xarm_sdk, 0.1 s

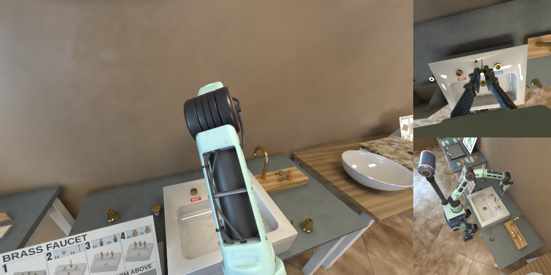R 580 -109 322, -2 2 -100, 8 -100 -2, 13. Base. Camera 6 110 764, 83 -24 -51, -28 -96 0
arm.set_servo_cartesian([580.1, -109.0, 322.1, -179.0, 1.4, 4.5])
arm.set_gripper_position(79)
base.move(0.0, 0.0, 0.0)

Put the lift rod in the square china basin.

arm.set_servo_cartesian([580.3, -109.1, 322.0, -178.9, 1.4, 4.5])
arm.set_gripper_position(0)
base.move(-0.1, 20.1, 0.0)
